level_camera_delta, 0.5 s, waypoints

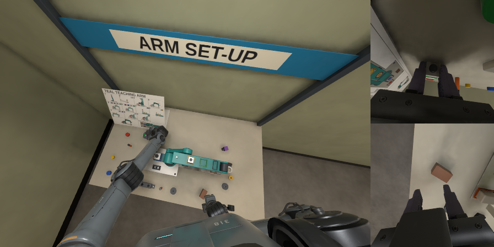R 133 830 -162, 0 100 0, -19 0 98, 45. L -300 924 261, -70 71 9, -13 0 -99, 27. Base. Camera 1704, 0 93 36, 100 0 0

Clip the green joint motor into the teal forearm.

R500500500500500500500 L537407534482550495488 B500500500
